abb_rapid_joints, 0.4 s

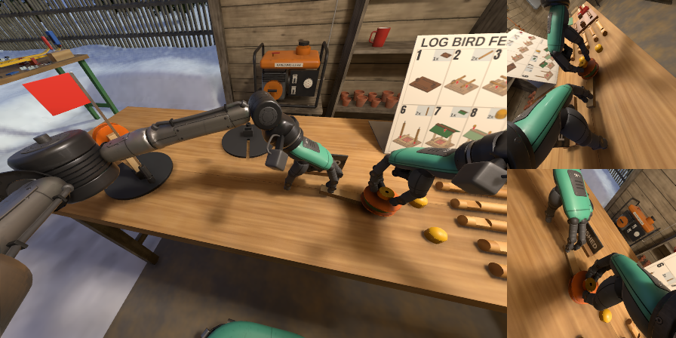R joints 137 80 -118 133 81 -55 26, 471 -202 52, -2 0 -100, 87 50 -2, 24, tips 14 27 124, 24 66 126, 5 65 125, -10 43 56, -22 42 51. L joints 95 33 -78 104 90 -60 -14, 487 -48 27, 1 -2 -100, -13 99 -2, 86, tips 15 4 125, 24 -97 125, 6 -97 125, -10 -40 66, -21 -40 59. Torso joints 127. Base. Head 11 30. Camera 212 18 360, 68 17 -72, 19 -98 -6
T_ROB_R: MoveAbsJ [137.4,79.8,-118.1,132.5,80.6,-55.1,26.4], vmax, fine, tool0;
T_ROB_R: g_MoveTo 23.8;
T_ROB_R: Set_thumb [14.2,27.0,124.1];
T_ROB_R: Set_index [24.2,66.1,125.5];
T_ROB_R: Set_middle [5.2,65.4,124.9];
T_ROB_R: Set_ring [-10.3,43.0,56.1];
T_ROB_R: Set_little [-21.9,41.9,51.2];
T_ROB_L: MoveAbsJ [94.8,33.1,-78.1,104.5,90.3,-60.5,-14.3], vmax, fine, tool0;
T_ROB_L: g_MoveTo 86.4;
T_ROB_L: Set_thumb [15.0,4.1,124.5];
T_ROB_L: Set_index [23.9,-97.5,125.3];
T_ROB_L: Set_middle [6.3,-97.1,125.1];
T_ROB_L: Set_ring [-9.7,-40.3,66.3];
T_ROB_L: Set_little [-21.5,-39.6,59.2];
Set_torso [127.4];
Set_base [0.0,0.0,0.0];
Set_head [11.4,29.6];

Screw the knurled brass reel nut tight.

T_ROB_R: MoveAbsJ [129.7,74.5,-112.2,116.0,119.0,-58.4,-40.4], vmax, fine, tool0;
T_ROB_R: g_MoveTo 35.9;
T_ROB_R: Set_thumb [14.2,21.0,124.1];
T_ROB_R: Set_index [24.2,72.1,125.5];
T_ROB_R: Set_middle [5.7,72.9,124.9];
T_ROB_R: Set_ring [-10.3,41.9,61.3];
T_ROB_R: Set_little [-21.5,40.4,55.3];
T_ROB_L: MoveAbsJ [94.9,32.7,-78.5,104.0,90.2,-61.1,-14.2], vmax, fine, tool0;
T_ROB_L: g_MoveTo 85.8;
T_ROB_L: Set_thumb [15.0,3.8,124.0];
T_ROB_L: Set_index [24.1,-98.3,124.7];
T_ROB_L: Set_middle [5.7,-97.0,125.7];
T_ROB_L: Set_ring [-9.7,-40.3,66.4];
T_ROB_L: Set_little [-21.2,-39.5,58.4];
Set_base [0.1,0.1,0.0];
Set_head [11.3,29.6];
